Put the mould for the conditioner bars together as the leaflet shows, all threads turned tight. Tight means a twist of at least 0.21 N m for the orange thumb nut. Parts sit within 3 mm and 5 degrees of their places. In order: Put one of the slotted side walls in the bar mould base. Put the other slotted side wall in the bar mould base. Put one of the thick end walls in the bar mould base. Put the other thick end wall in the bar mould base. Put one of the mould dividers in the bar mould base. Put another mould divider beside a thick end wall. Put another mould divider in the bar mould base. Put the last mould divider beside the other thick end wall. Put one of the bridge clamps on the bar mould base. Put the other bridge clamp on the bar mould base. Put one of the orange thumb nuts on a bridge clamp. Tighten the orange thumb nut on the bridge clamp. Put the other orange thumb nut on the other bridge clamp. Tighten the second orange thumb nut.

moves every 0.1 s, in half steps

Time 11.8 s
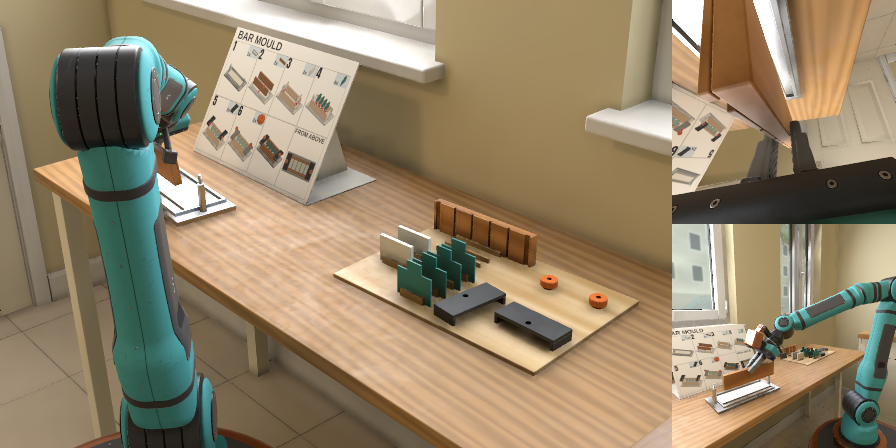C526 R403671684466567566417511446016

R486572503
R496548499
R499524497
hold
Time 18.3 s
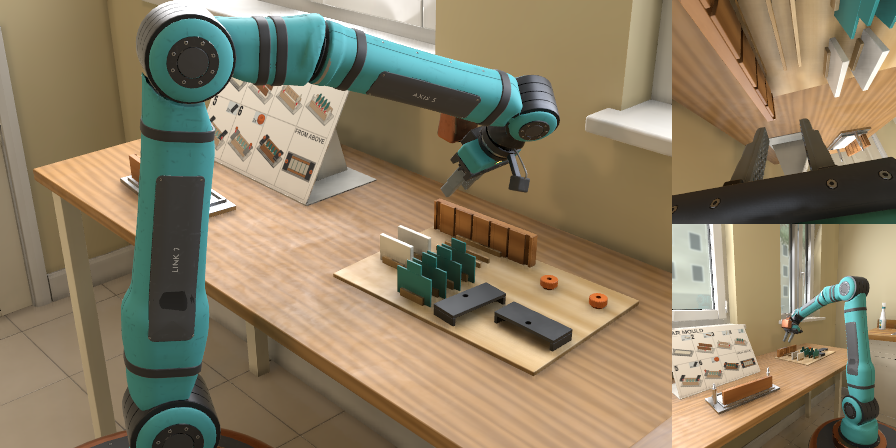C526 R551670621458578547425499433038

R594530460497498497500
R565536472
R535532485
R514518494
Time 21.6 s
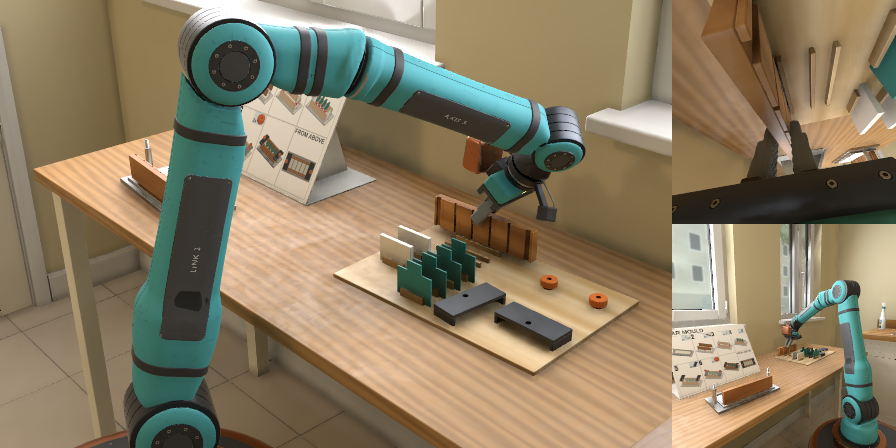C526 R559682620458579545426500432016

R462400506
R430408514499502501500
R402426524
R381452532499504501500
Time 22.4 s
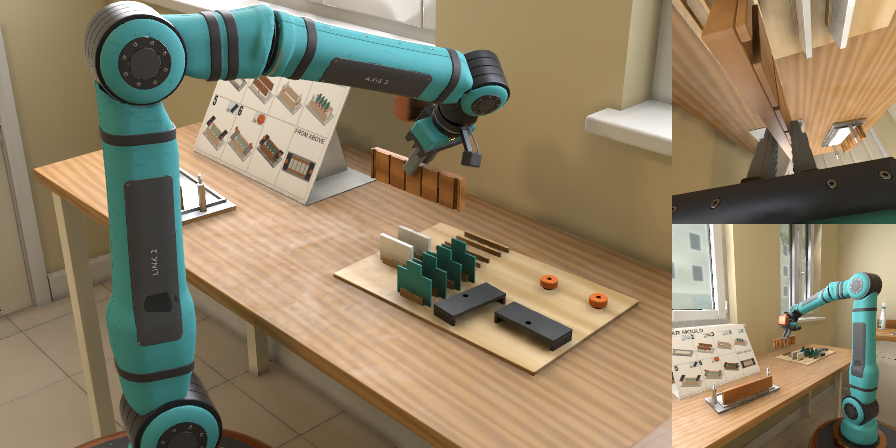C526 R527663630459580545424498435016

R375498556
R376498560499502502500
R378498565500504503500
R380496566499504504500
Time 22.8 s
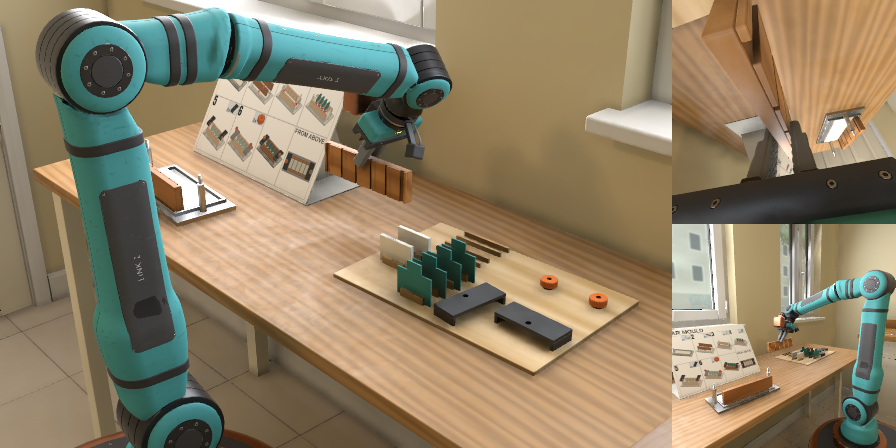C526 R506663641460580544423496436016

R382496571499504502500
R382498572499504502500
R384496574
R385496574500504503500
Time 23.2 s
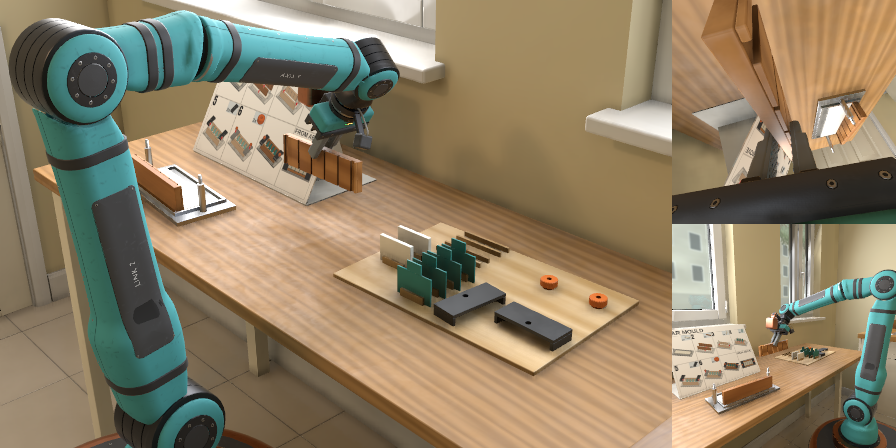C526 R485663653460580544421495438016

R385496575500504503500
R384496577500504503500
R385498578500504503500
R385498579499504504500
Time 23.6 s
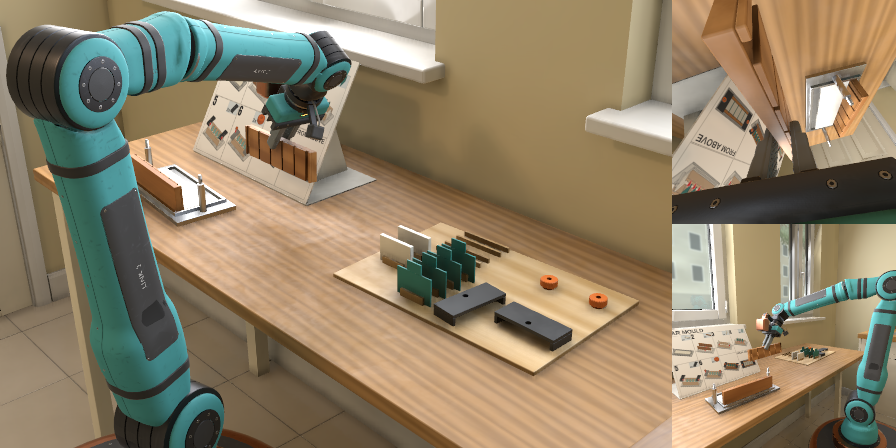C526 R465663667461580544420494440016

R385498577
R386496577499502502500
R386496575499504502500
R384502574
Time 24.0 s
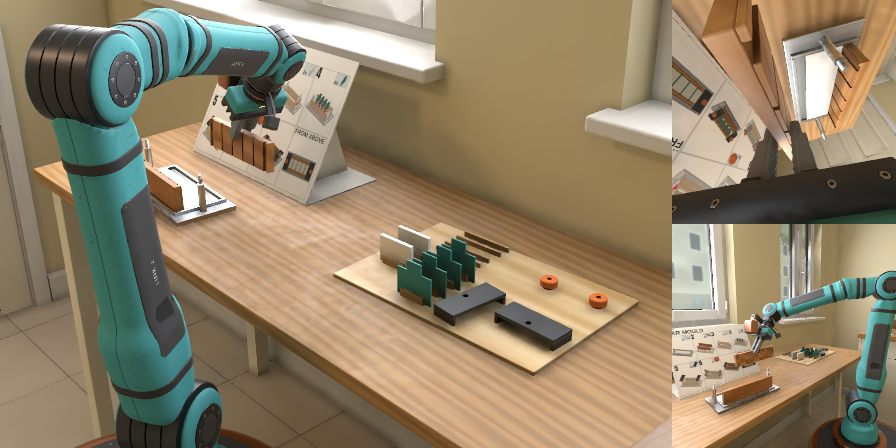C526 R446663680461581544419492442016

R384512572499504504500
R389532568
R397550560500502503500
R424568543501502503500
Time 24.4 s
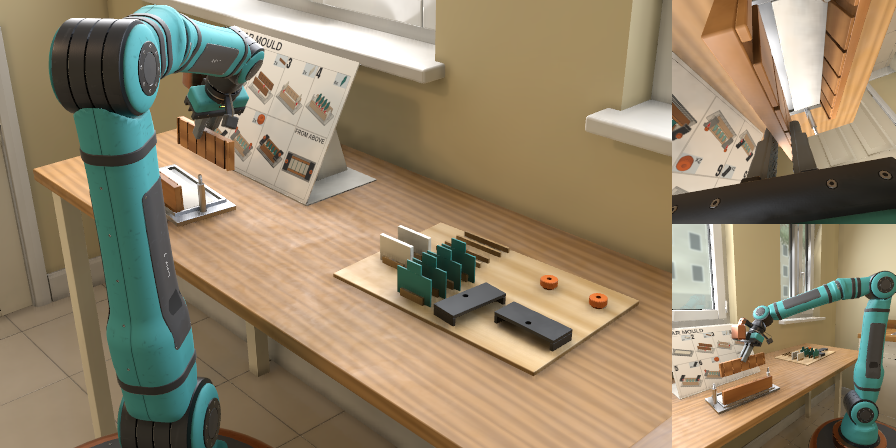C526 R426668692461581544418491444016

R451574525
R478562511
R492544504
hold
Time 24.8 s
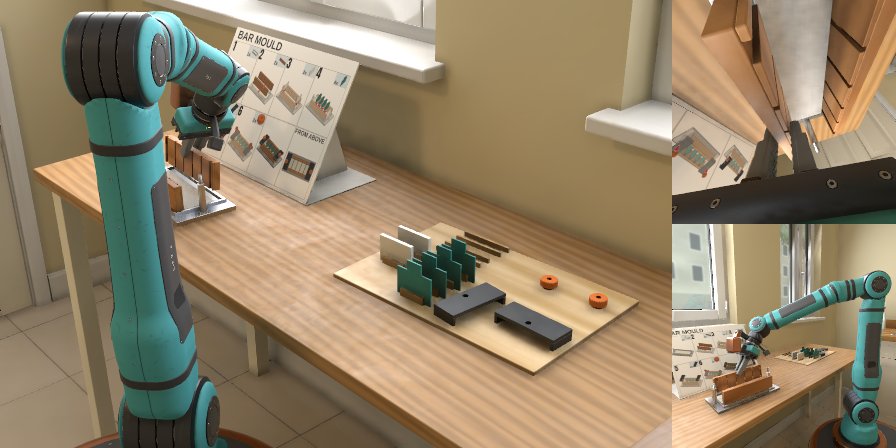C526 R420679696460580544418490444016

R499508497
hold
hold
hold
hold
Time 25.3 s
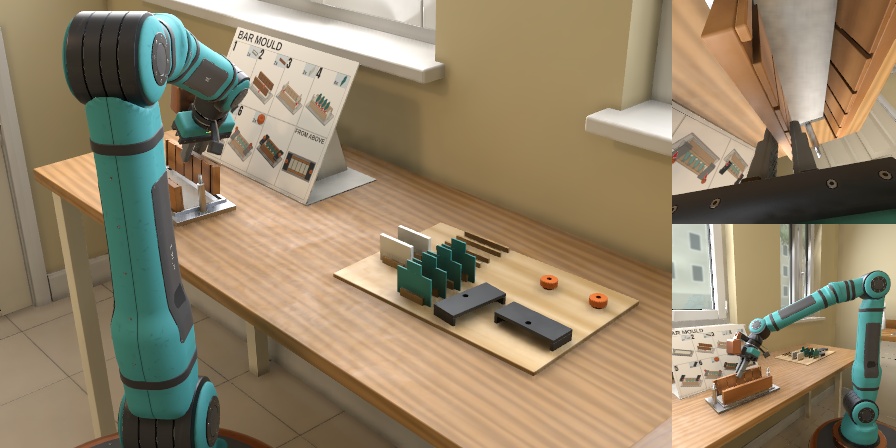C526 R420681696460580544418490444016

hold
R501496496
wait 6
R499502497
R501508498
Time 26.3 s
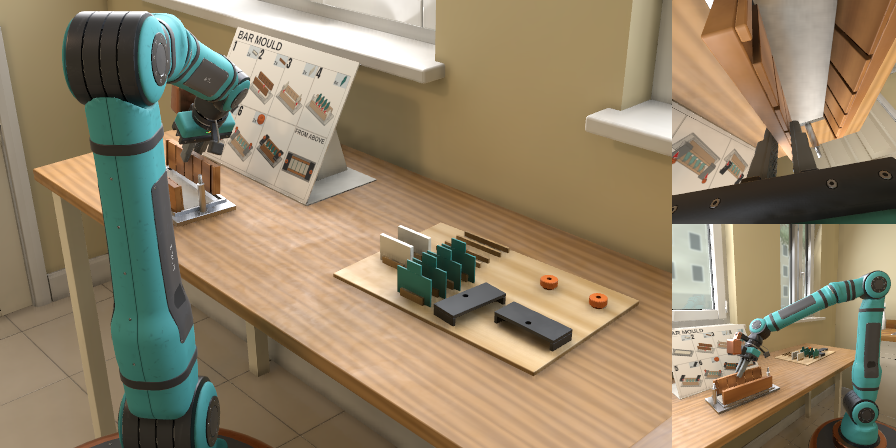C526 R420681696460580544418490444016

R500510500
R502504501
R502500501
R503498502
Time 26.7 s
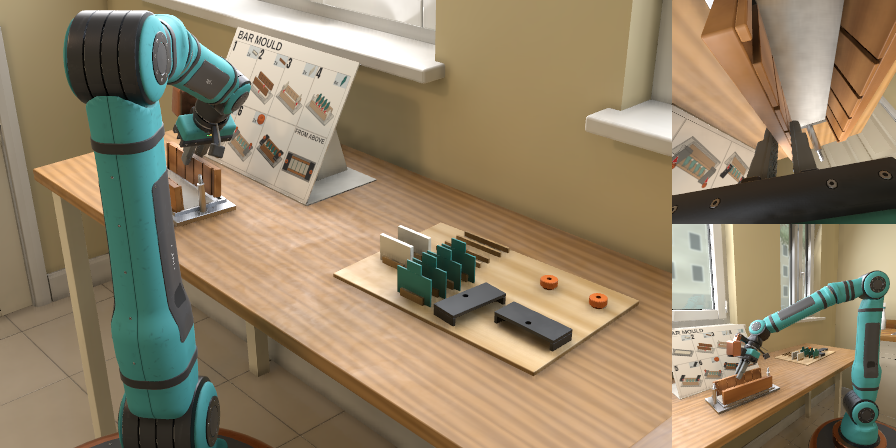C526 R421682696460580544418490444016

R501498503501500498500
R498500503502500497500
R496500502504500493500
R496500499506500492500
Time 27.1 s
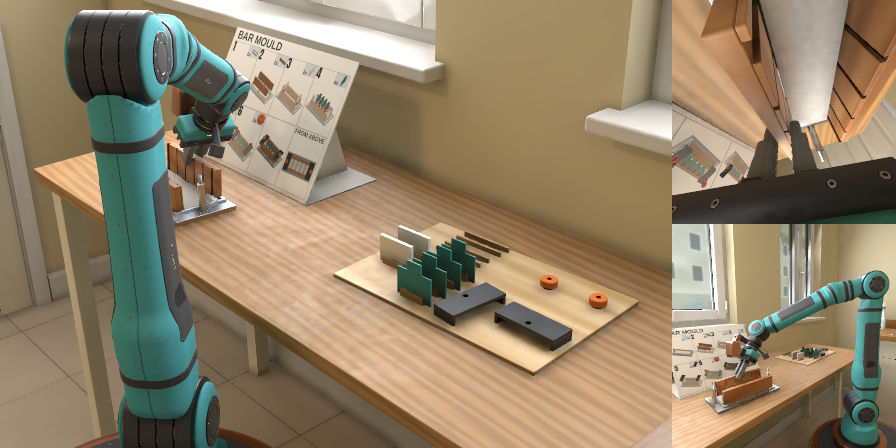C526 R420683697461581545418491444016

R497502498508500491500
R495506497510500492500
R496508495511500495500
R498508496511500495500
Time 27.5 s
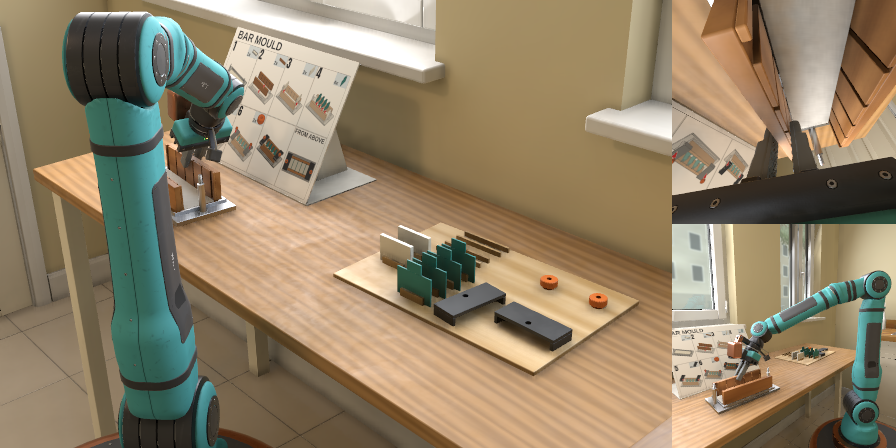C526 R420684696465580549417498444016

R498504496
hold
hold
hold
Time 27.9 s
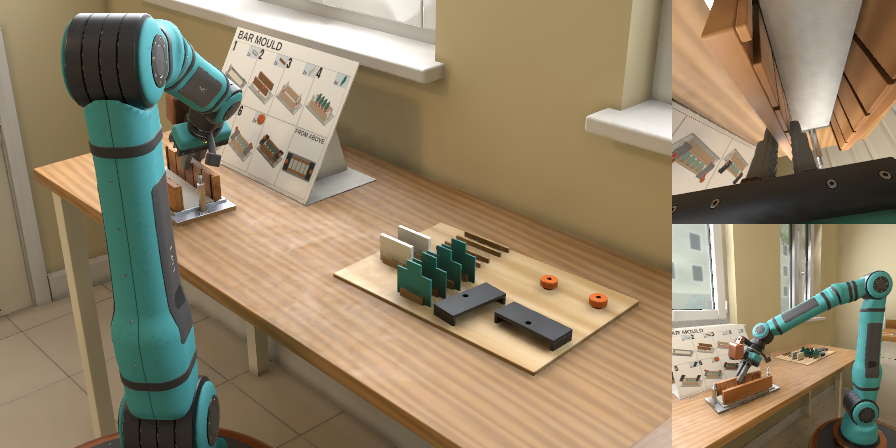C526 R420685696466579551417500444016

R498498499500500500516
hold
hold
R499498497
R499496497
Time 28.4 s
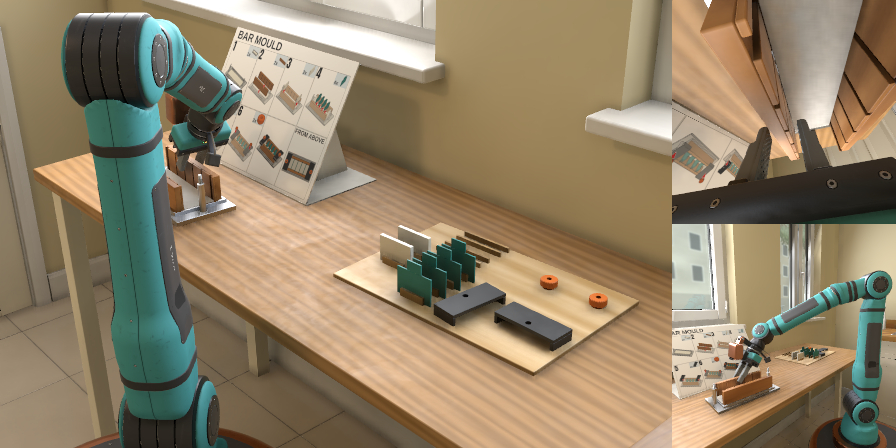C526 R420685696466579551417500444032

R499486497
R499472497
R499454497
R503440495500502500496
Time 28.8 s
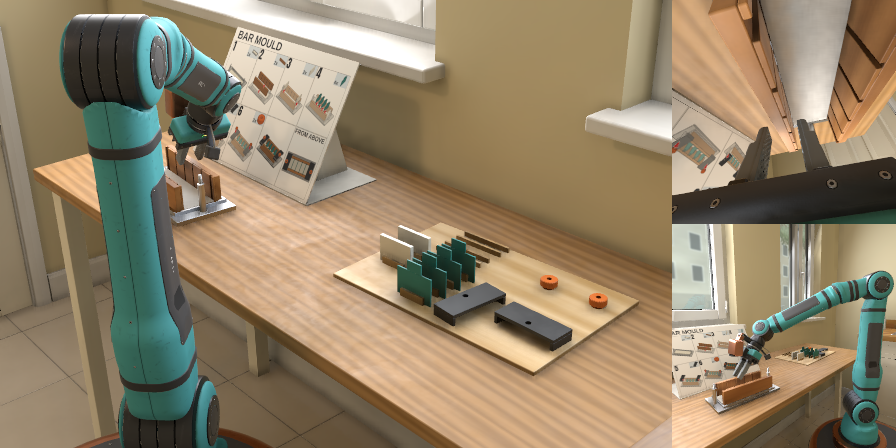C526 R420680696466579551417500444032

R520434485502516501500
R541436472503532499500
R559452460504546500500
R567470455504552500500
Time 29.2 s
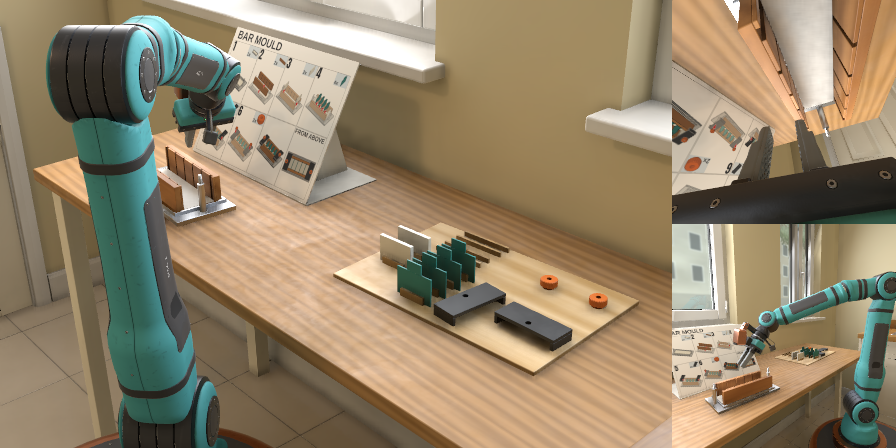C526 R427670692476578557408500460028

R571486454504554502500
R572492453504556501500
R575496451502556501500
R574498450502556498500
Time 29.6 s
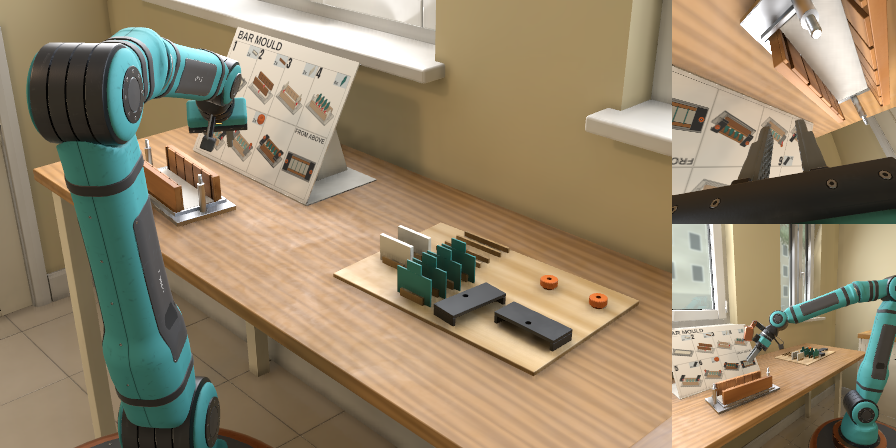C526 R440669684495577564400499492028

R574498450502556498500
R574498450504556498500
R574498448504556498500
R574500448504556497500
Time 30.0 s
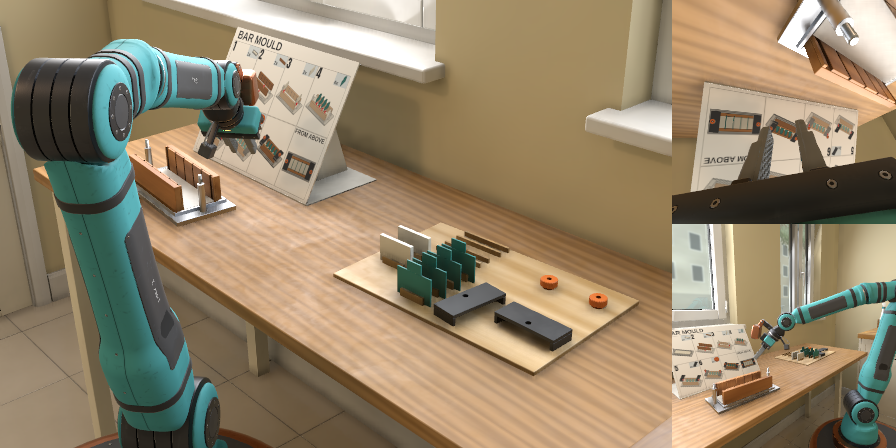C526 R453669675516576563403499525028

R574498447503556497500
R573500446501556497500
R573498445503556497500
R573498445503556496500
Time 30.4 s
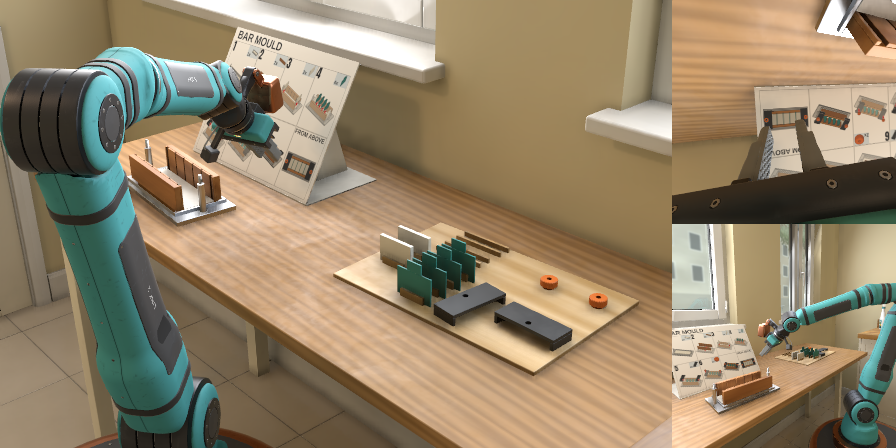C526 R466669666537574556417499556028

R572498445502556496500
R571498445500556497500
R571498444500556497500
R570498443500556497500
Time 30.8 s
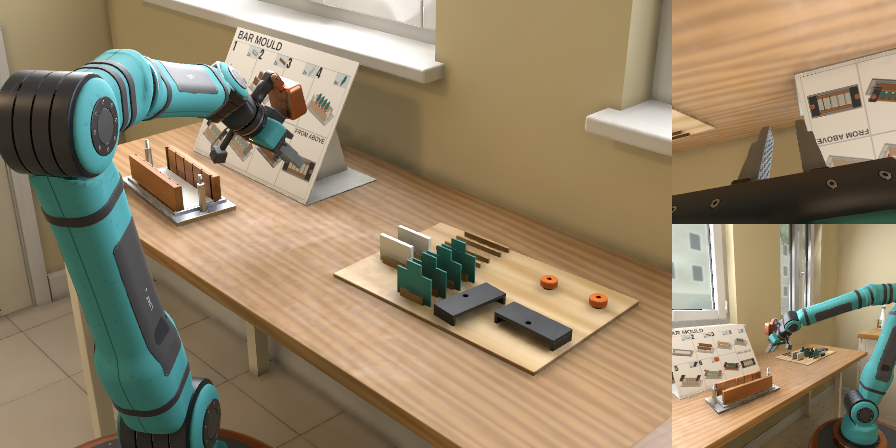C526 R478669656553574542440499580028

R570500441501556496500
R570500441501556496500
R569500440499556495500
R568498441498556495500
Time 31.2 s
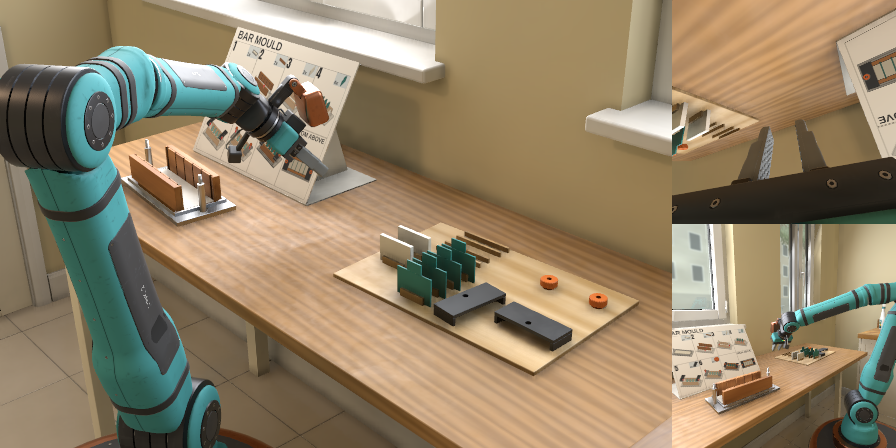C526 R491669646565572522469499595028

R567498440500556496500
R566498442499556496500
R565498439499558496500
R563498440498558496500
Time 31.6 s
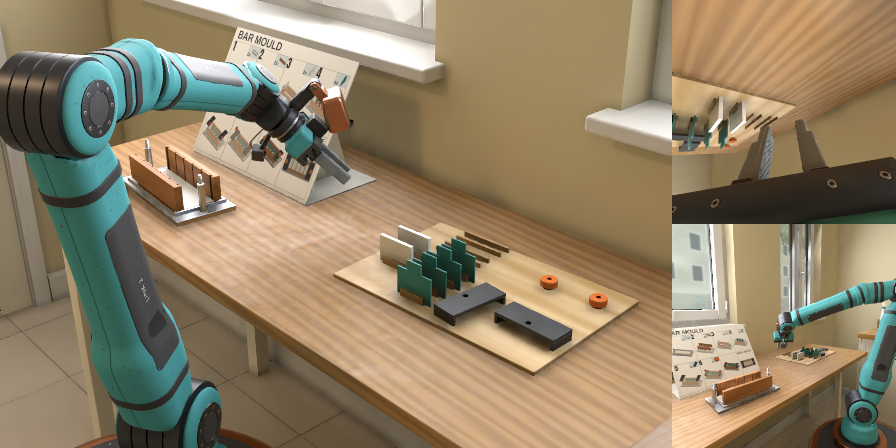C526 R503669636571571499502499600028

R561498439498556496500
R562500440498556496500
R562498440497556496500
R562500440497556497500
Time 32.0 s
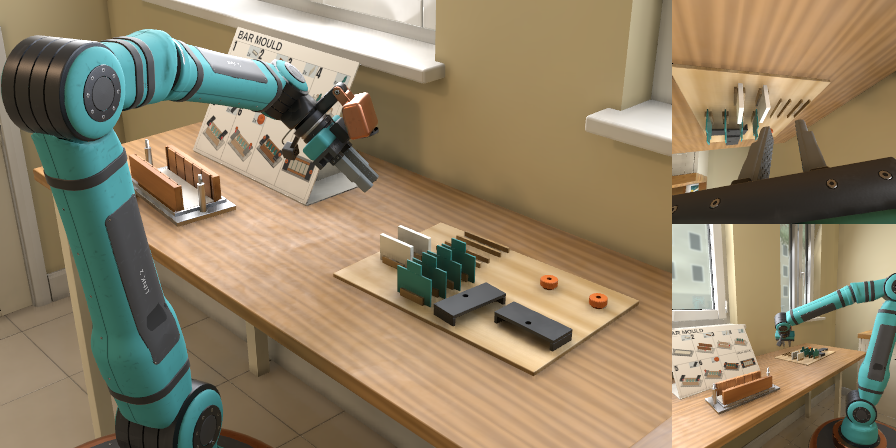C526 R514669626568570476535499594028

R561502440497556497500
R560506440497556497500
R555518442496554497500
R551530446496550498500
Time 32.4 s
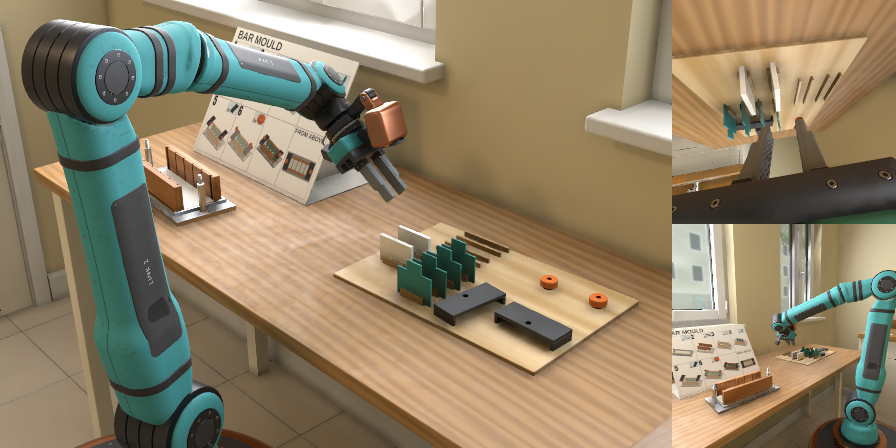C526 R524671616557568455563499578028

R538544461497538500500
R524546476497524500500
R510534487497512500500
hold
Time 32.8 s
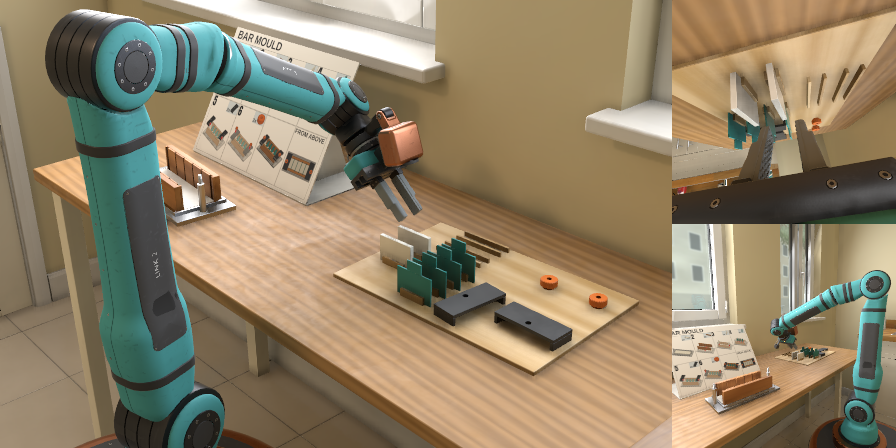C526 R528678612550568446574500568028

hold
hold
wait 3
R505516491
R511532483
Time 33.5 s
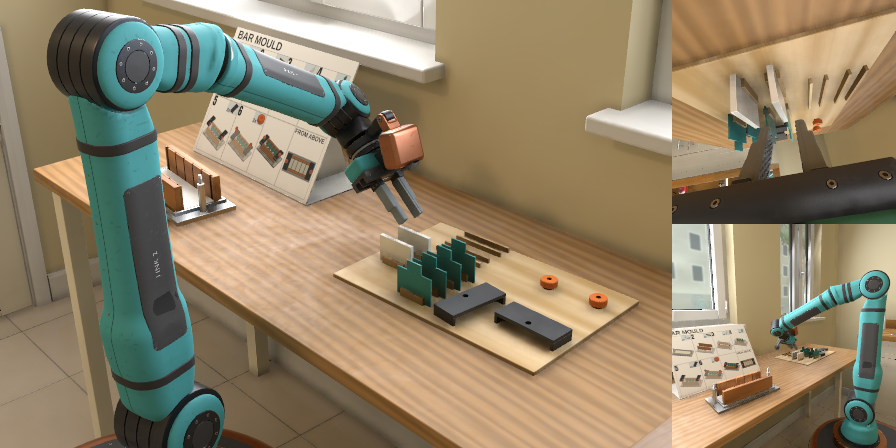C526 R529680611550567446574500567028

R513544477
R512542478
R506528484
R504514493
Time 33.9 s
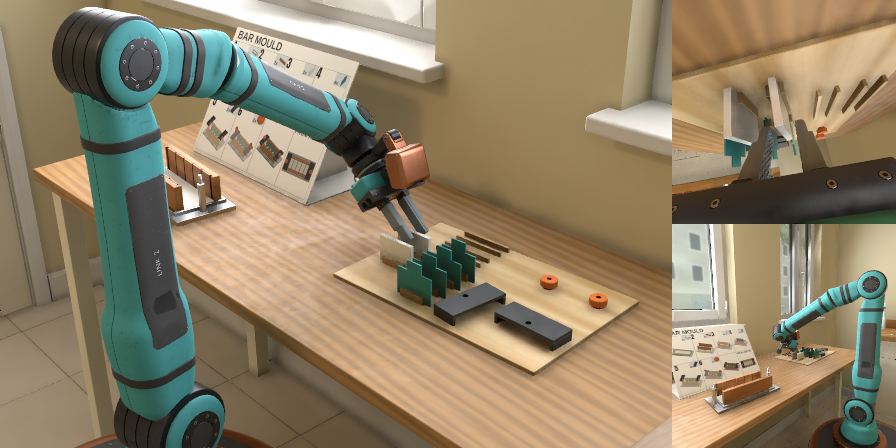C526 R531686608550567445574500567028

R500502497
R499498499500500500472
R499498499
hold
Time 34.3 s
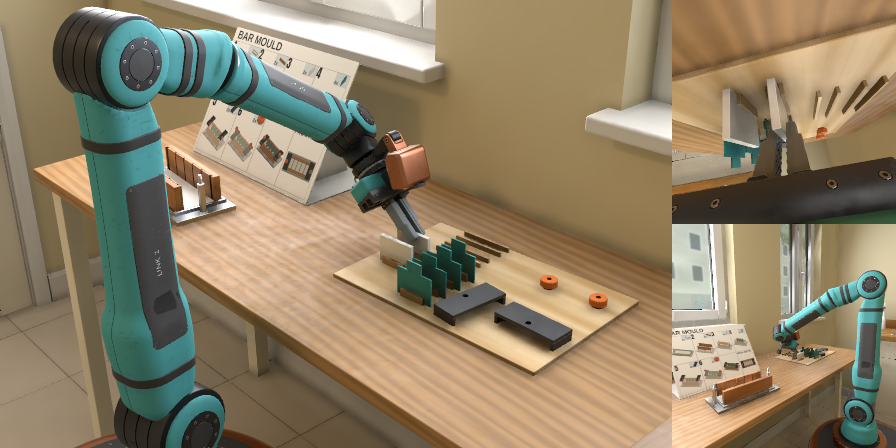C526 R531687608550567446574500568007

hold
hold
hold
R499468499
R497438497
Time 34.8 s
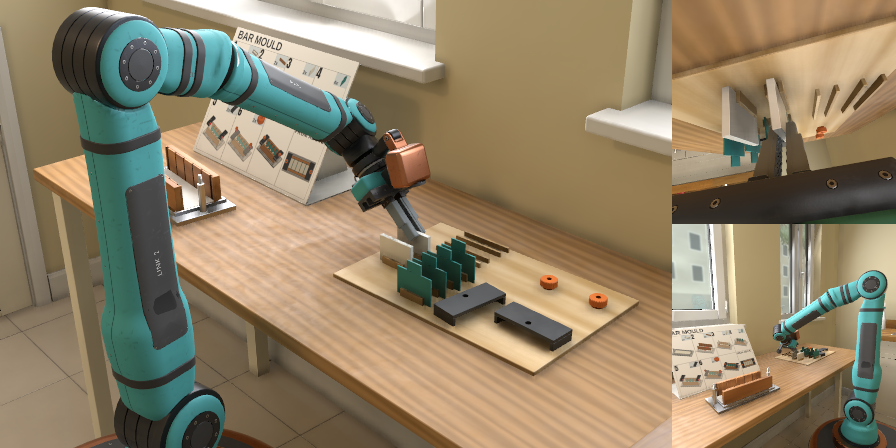C526 R531684608550567445574500568007

R490408502500496500500
R479398508500492500500
R459400524500482500500
R437410537501474501500
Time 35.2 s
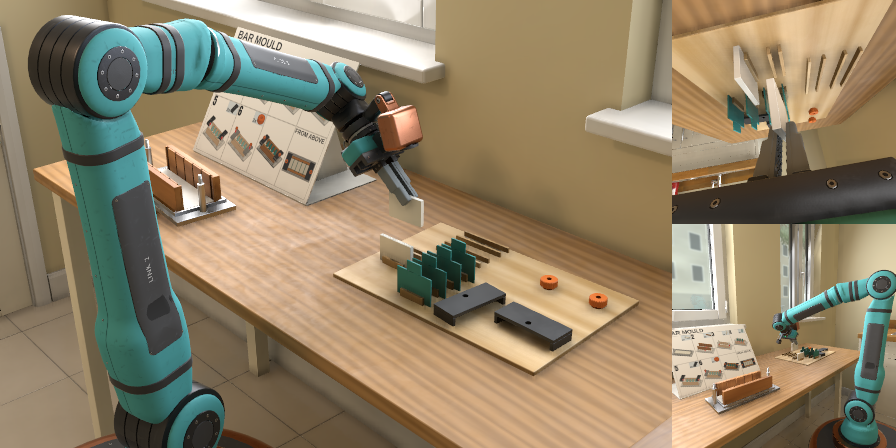C526 R527668610553568449569500572007

R415432551501464501500
R401452558501460501500
R394474563501456502500
R390486566501456502500
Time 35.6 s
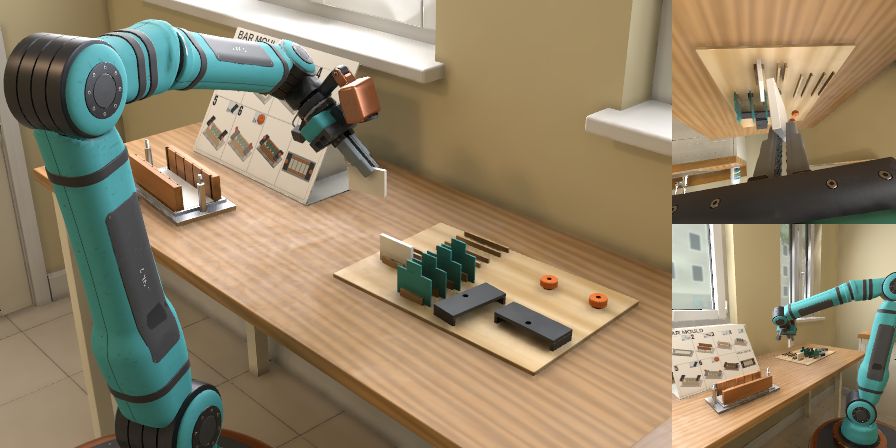C526 R510660621564568463550500587007

R389494567501454502500
R386498567501454502500
R388500568502454504500
R386500567503454503500
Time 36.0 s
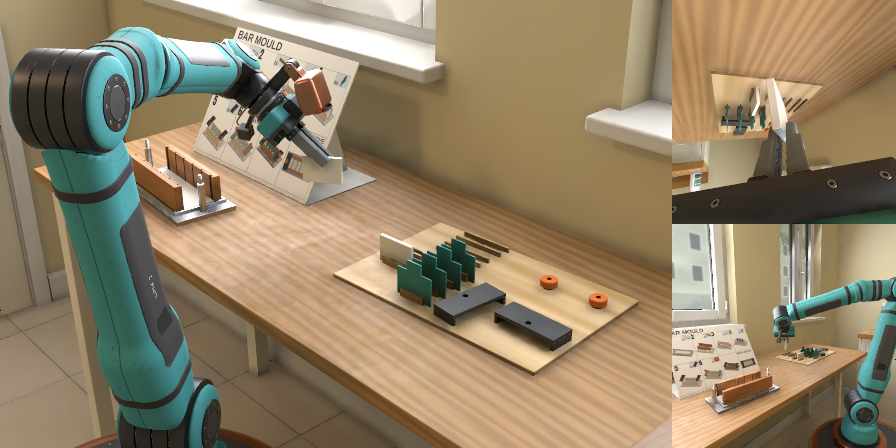C526 R490659633571568482524501597007

R386498568503454503500
R384498568503454503500
R385500569501454504500
R383500569500454504500
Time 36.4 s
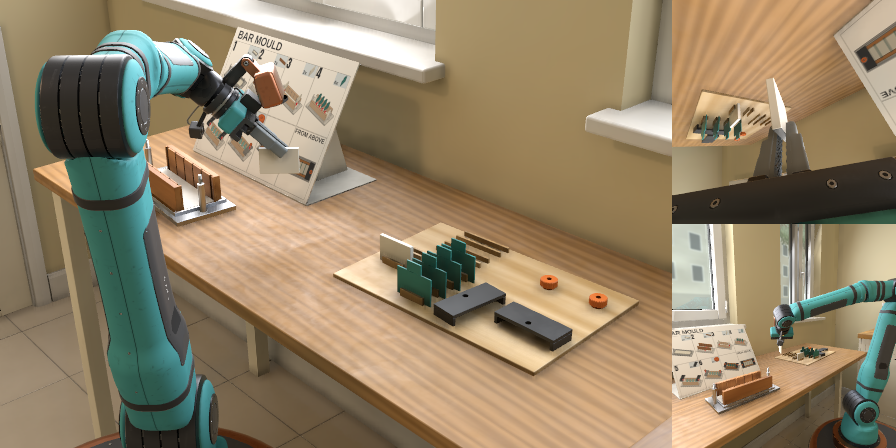C526 R471659645572569502497500600007

R383500569500452502500
R382498569500452502500
R382500569502454502500
R381504569501454504500
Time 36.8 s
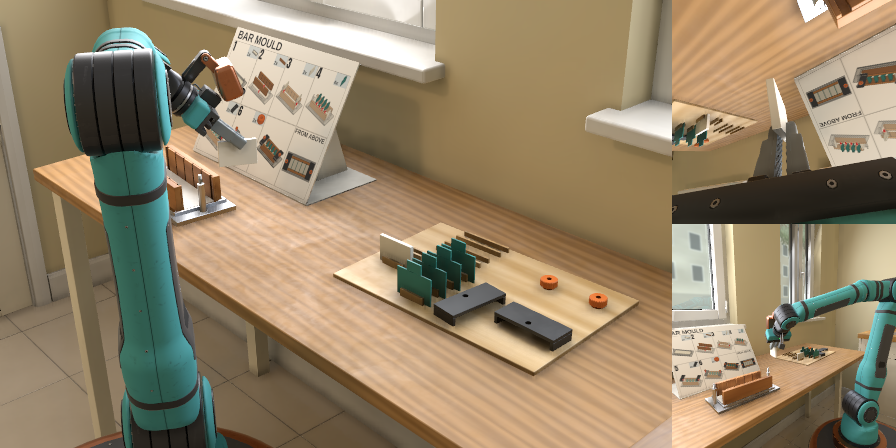C526 R450659657569570521470500595007

R381514569501454504500
R386524564499456504500
R406538551499464502500
R432550537501474503500
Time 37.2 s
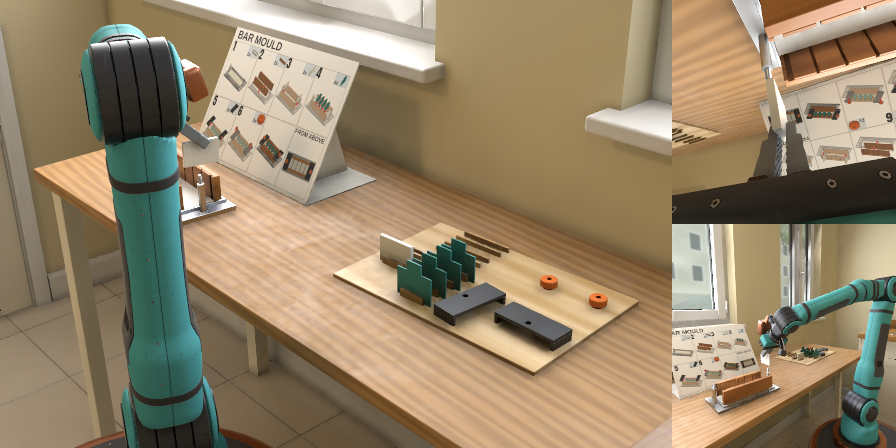C526 R432663667561571537448501585007

R463550520502484501500
R483538508
R494522501
hold
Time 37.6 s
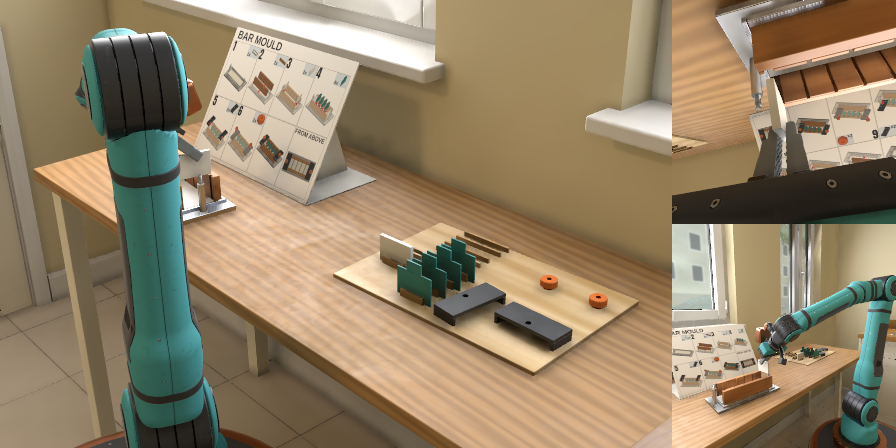C526 R429670669558571540444500583007

hold
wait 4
R499500497
R499504497
R499506497
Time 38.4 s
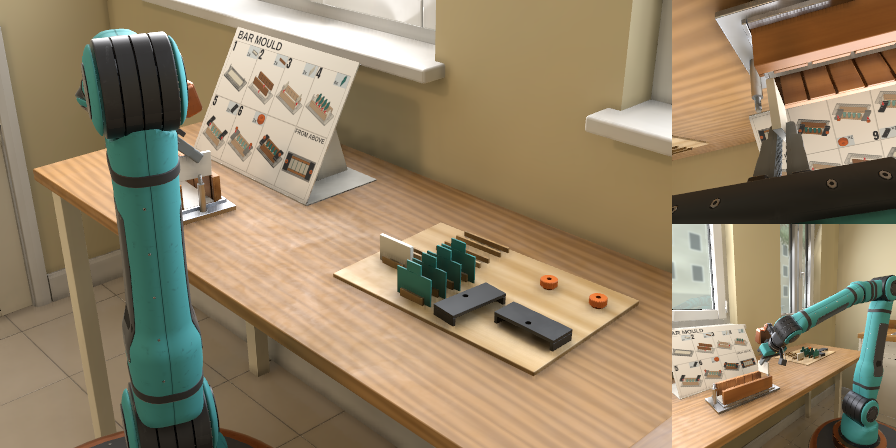C526 R429670669558571540444500583007

R499506497
R499504497
R501502498
R498502499503500495500
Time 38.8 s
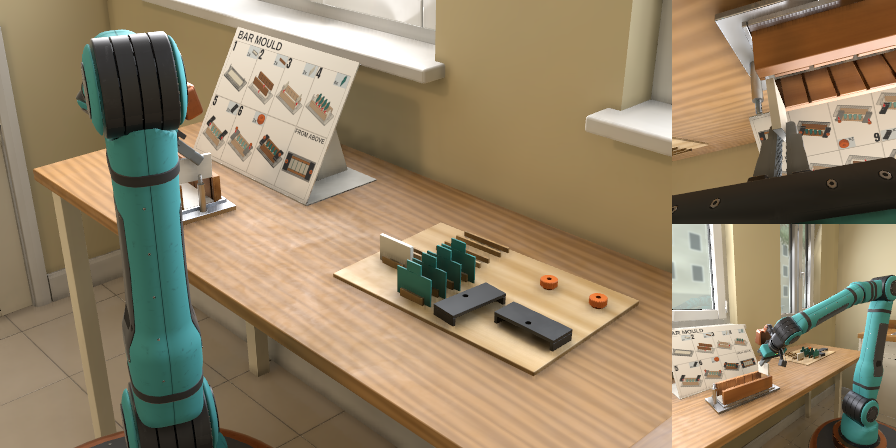C526 R429671669558571540444500583007

R497502498506500492500
hold
hold
hold
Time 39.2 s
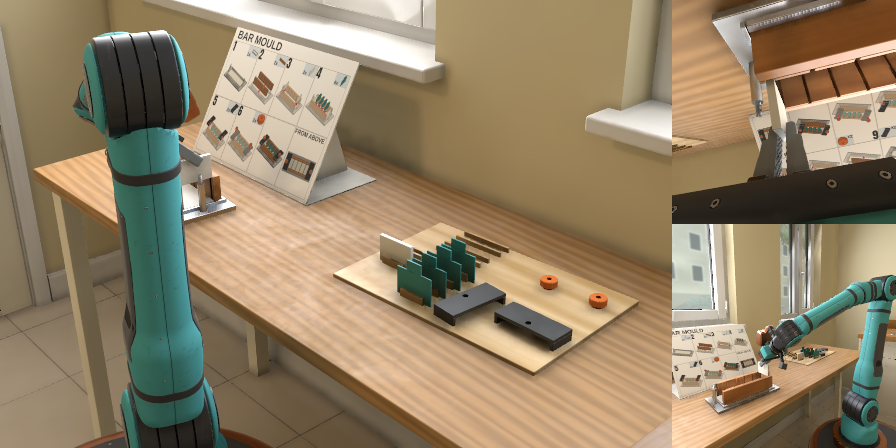C526 R429672669561568542444500583007

R499516497
R499536497
R497552498
R497552498
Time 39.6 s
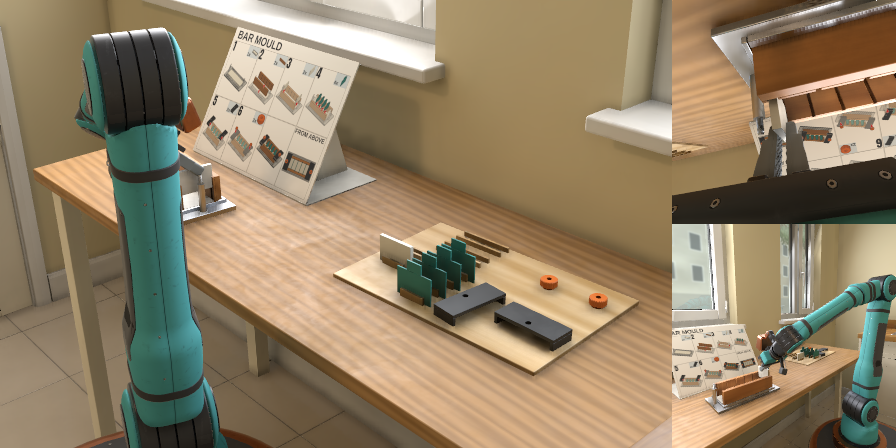C526 R429678669561567542444500583007

R497542498
R499530497
R499516497
R499506497
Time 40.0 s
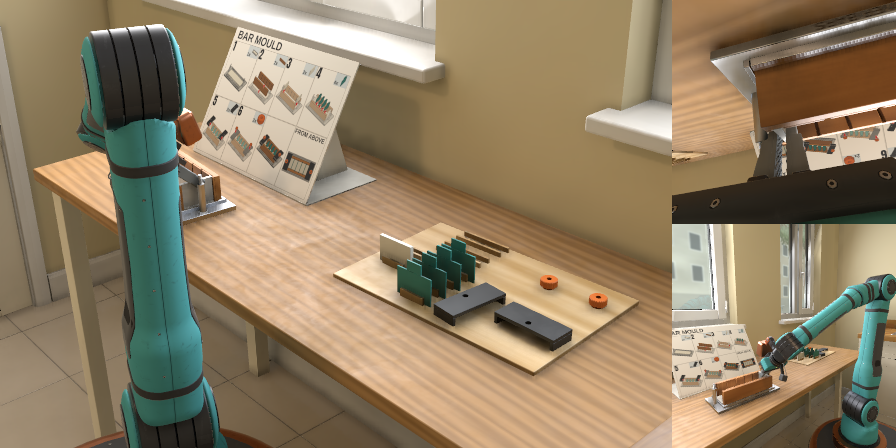C526 R429684669561567542444500583007

hold
hold
R498498499500500500510
R498498499500500500507
hold
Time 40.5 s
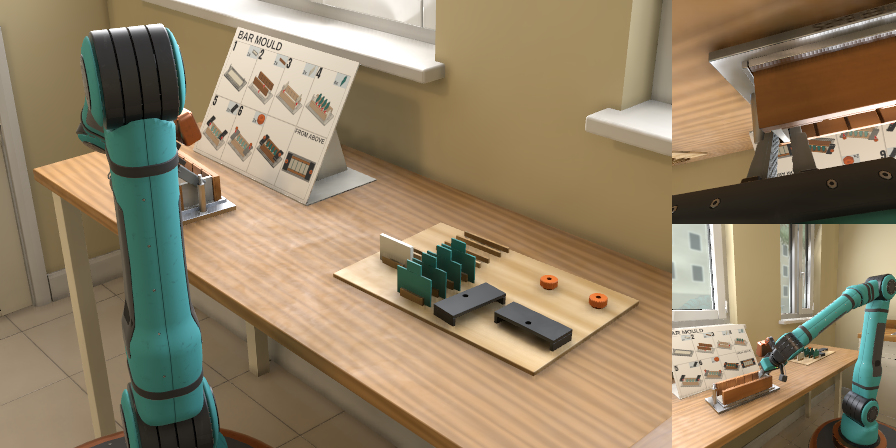C526 R429684669561567542444500583014

R501498496
R499488497
R499474497
R499450497
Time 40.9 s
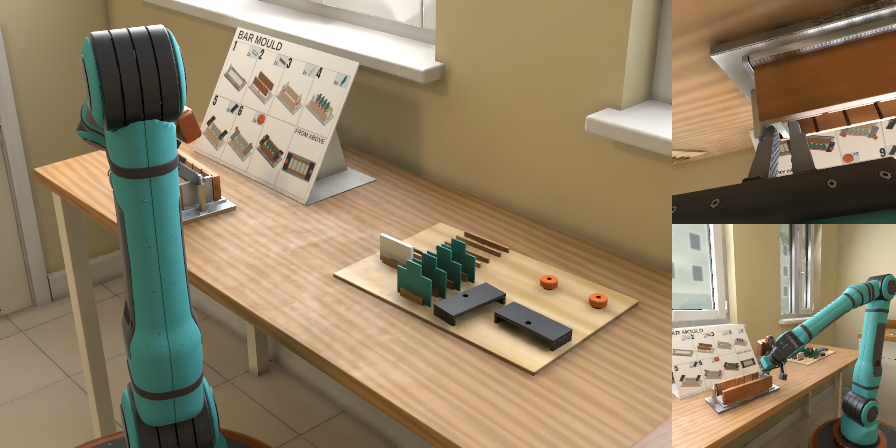C526 R429681669561568542444500583014

R499430497
R515422486500506500514
R544428467501518498500
R576446445501532498500
